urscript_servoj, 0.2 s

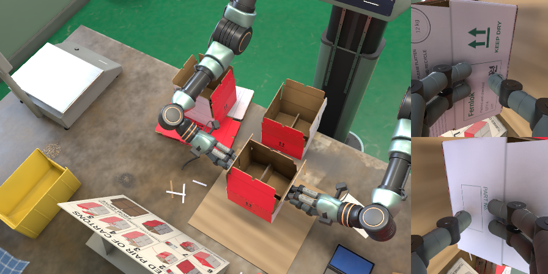R joints 26 7 59 67 -90 -98, 548 -101 141, 0 87 -49, -2 49 87, 16, tips 0 -17 145, 12 16 147, -12 16 147. L joints 25 7 57 68 -89 -99, 547 93 138, 1 -88 -47, 1 47 -88, 16, tips 0 17 146, 12 -16 146, -12 -16 146. Torso joints 893. Base. Camera 943 203 1151, -37 -36 -85, -55 83 -12
servoj([0.4454, 0.1307, 1.0249, 1.1682, -1.5764, -1.7102]) # right
rq_move(222) # right
set_thumb([0.000, -0.017, 0.145]) # right
set_index([0.012, 0.016, 0.147]) # right
set_middle([-0.012, 0.016, 0.147]) # right
servoj([0.4401, 0.1218, 1.0031, 1.1944, -1.5572, -1.7278]) # left
rq_move(222) # left
set_thumb([0.000, 0.017, 0.146]) # left
set_index([0.012, -0.016, 0.146]) # left
set_middle([-0.012, -0.016, 0.146]) # left
set_torso([0.893])
set_base([0.000, 0.000, 0.0000])

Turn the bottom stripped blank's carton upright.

servoj([0.4739, 0.0961, 0.9438, 1.0261, -1.5227, -1.7468]) # right
rq_move(213) # right
set_index([0.012, 0.021, 0.149]) # right
set_middle([-0.012, 0.021, 0.148]) # right
servoj([0.4728, 0.0887, 0.9110, 1.0637, -1.5006, -1.7706]) # left
rq_move(212) # left
set_thumb([0.000, 0.018, 0.145]) # left
set_index([0.012, -0.021, 0.148]) # left
set_middle([-0.012, -0.021, 0.148]) # left
